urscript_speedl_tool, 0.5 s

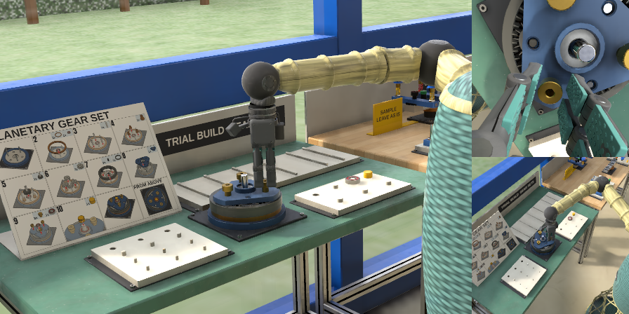R 41 505 1544, 0 100 0, 6 0 100, 31. Camera 615, -2 28 96, 100 6 0

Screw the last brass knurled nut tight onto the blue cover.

speedl(in_tool([0.000, -0.001, 0.001, 0.00, 0.00, -0.11]), a=5)
rq_move(226)
